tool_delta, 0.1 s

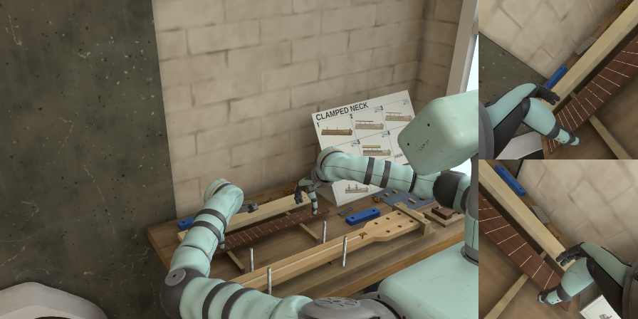R 171 717 1109, 1 100 -1, -49 1 87, 62, tips 13 2 105, 17 76 105, 3 77 105. L -90 714 962, 1 100 -1, 49 -1 -87, 70, tips 13 1 105, 18 -81 106, 3 -82 105. Base. Camera 775, -2 45 89, 100 4 0

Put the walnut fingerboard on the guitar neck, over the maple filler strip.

R500507507499500500501t500500500i500500500m500500500 L501493508501500500502t500502500i500499500m500500500 B500500500
